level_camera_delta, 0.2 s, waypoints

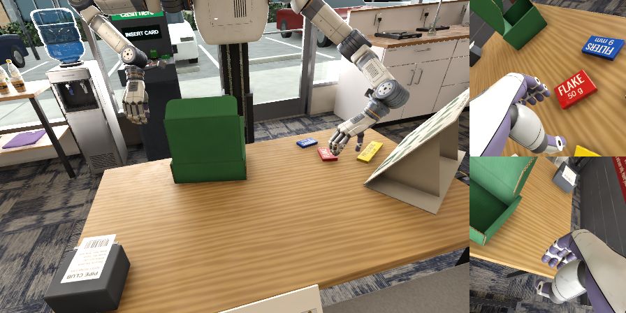R -368 353 891, 0 100 9, -1 9 -100, 29, tips 15 25 124, 21 69 125, 4 69 126, -12 69 121, -27 71 109. L 359 471 768, 0 100 0, 100 0 0, 70, tips 15 -4 124, 21 -89 125, 4 -90 126, -12 -90 122, -27 -90 109. Base. Camera 528, -4 53 85, 100 7 0

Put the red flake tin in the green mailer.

R500500500498500500501t500500501i500500500r500501500l500500500 L479500521500500500501t500500500i500500500m500500500r500500500l499499499 B500499500
